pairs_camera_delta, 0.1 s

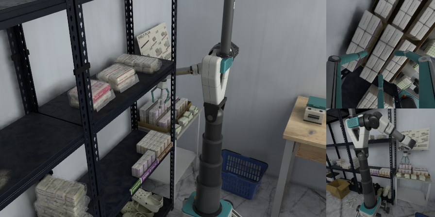R -27 -39 2691, -12 83 54, 89 33 -31, 88, tips 0 -50 200, 43 26 199, -44 26 200. Base. Camera 2117, 0 -87 -49

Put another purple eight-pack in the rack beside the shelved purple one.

position x=+1 y=+10 z=+5 thumb thumb_x=+0 thumb_y=+0 thumb_z=+0 index index_x=+0 index_y=+0 index_z=+0 middle middle_x=+0 middle_y=+0 middle_z=+0 | base forward=+0 left=+0 turn_left=+0.0
